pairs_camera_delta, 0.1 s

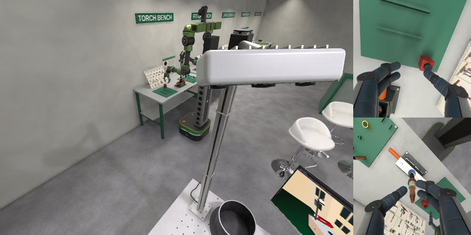R 81 -819 2424, 0 81 59, 15 58 -80, 18, tips 0 -19 145, 12 16 147, -12 17 147. L -157 -586 2405, 0 81 59, -85 -31 42, 47, tips 0 32 146, 12 -32 146, -12 -31 146. Base. Camera 1866, 1 -81 -59

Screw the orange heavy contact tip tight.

R: position x=-1 y=-3 z=+3 rotation rx=+0.3 ry=-29.1 rz=-20.7 grip=-8 thumb thumb_x=+0 thumb_y=+5 thumb_z=+0 index index_x=+0 index_y=-5 index_z=+0 middle middle_x=+0 middle_y=-5 middle_z=+0 | L: position x=+0 y=+0 z=+0 rotation rx=+0.0 ry=+0.0 rz=+0.0 grip=-1 thumb thumb_x=+0 thumb_y=+0 thumb_z=-1 index index_x=+0 index_y=+0 index_z=+0 middle middle_x=+0 middle_y=+0 middle_z=+0 | base forward=+0 left=+0 turn_left=+0.0
